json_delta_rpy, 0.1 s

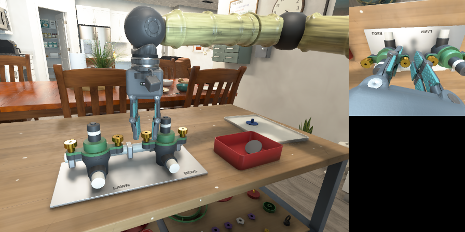R 635 228 920, 0 0 -100, 51 86 0, 31. Camera 221 424 1105, 79 -53 -31, -55 -83 4

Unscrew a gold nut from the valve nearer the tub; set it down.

{"arm": {"position": {"x": 2.1, "y": 1.7, "z": -0.1}, "rotation": {"roll": 0.0, "pitch": 0.0, "yaw": -11.4}}}
